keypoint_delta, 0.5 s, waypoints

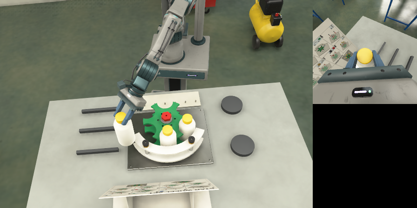R -205 955 676, -54 71 -45, -65 0 76, 44. Base. Camera 1259, -5 79 61, 100 7 0

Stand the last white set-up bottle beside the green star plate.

R589498557476500520499500512 B500500500
